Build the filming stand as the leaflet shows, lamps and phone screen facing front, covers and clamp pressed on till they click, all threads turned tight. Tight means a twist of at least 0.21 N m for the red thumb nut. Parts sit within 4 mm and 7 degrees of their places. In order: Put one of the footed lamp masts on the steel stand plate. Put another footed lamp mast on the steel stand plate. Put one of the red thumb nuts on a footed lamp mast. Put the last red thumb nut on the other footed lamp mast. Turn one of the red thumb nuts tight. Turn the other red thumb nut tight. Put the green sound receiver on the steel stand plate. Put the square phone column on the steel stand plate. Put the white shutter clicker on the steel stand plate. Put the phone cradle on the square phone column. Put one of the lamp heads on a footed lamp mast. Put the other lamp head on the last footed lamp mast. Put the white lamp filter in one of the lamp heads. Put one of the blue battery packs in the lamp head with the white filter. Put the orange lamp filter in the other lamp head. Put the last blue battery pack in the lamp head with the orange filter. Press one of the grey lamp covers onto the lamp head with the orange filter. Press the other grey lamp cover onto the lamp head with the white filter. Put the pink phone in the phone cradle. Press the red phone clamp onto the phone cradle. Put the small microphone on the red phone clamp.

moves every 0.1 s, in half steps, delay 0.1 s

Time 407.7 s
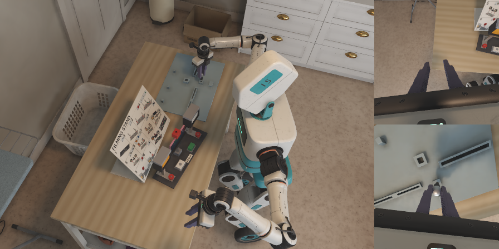C556 R525921629499600501572500569023e600854630 L505851378457590504510500600039e591836358

R451456414499482497500
R444462401501480498500
R443462398500478500500
R445462399497478501500
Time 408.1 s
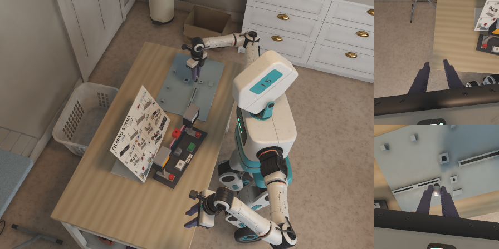C556 R514910611500600501562499578023e583850632 L505851378457590504510501600039e591836358

R446462397497480501500
R450462397498480499500
R454462395500478500500
R459462393499478502500e406466465
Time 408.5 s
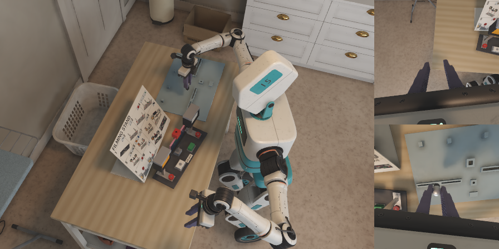C556 R502902588500600501549499587023e561845629 L505851378457590504510501600039e591836358

R466462392497478501500
R472460390497478501500
R477462388500478500500
R482462387500480500500
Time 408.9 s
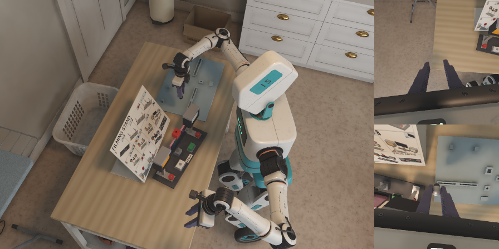C556 R495893564500600501533499594023e541837618 L505851378457590504510501600039e591836358

R487460386497480501500
R494462386497478501500
R498462386500478500500e440462419
R500462386500480500500
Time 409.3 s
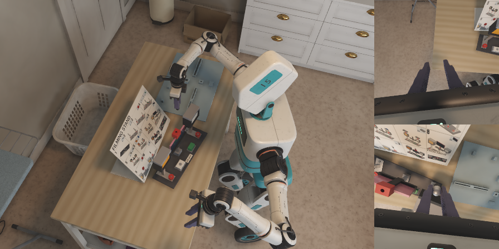C556 R492885539500600501517499599023e525830601 L505851378457590504510501600039e591836358

R500462386497480501500
R501464389497480501500
R503470399498480499500
R500492427500486500500
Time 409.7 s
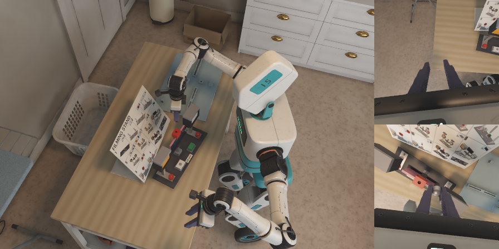C556 R492877514500600501502499600023e515824581 L505851378457590504510501600039e591836358

R499512457499492502500
R500514482
hold
hold
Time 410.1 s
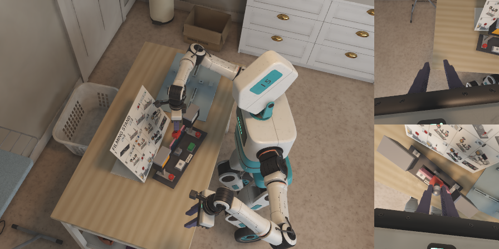C556 R492878506500600501496499600023e513824576 L505851378457590504510501600039e591836358

hold
R497500501498500499500
R496502500
R498504499498500499500
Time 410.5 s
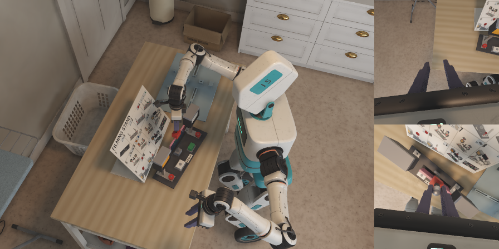C556 R491878506500600500496500600023e513824576 L505851378457590504510500600039e591836358

R500508500
R500510500
R500512500
R500512500
